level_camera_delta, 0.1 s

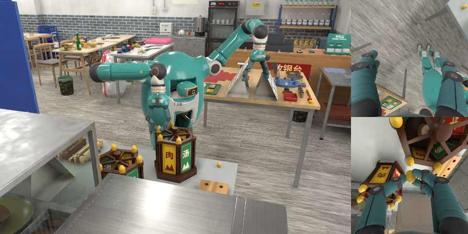R -69 499 1059, 1 98 -20, 100 -2 -6, 9, tips 0 -13 144, 12 13 146, -12 12 146. L 434 386 1463, 0 100 0, -92 0 -40, 126, tips 0 75 145, 12 -74 147, -12 -74 147. Base. Camera 756, 0 39 92, 100 0 0

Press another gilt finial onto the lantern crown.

R550500514500500500491t500531481i500473486m500477487 L500500500500500500500 B500500500
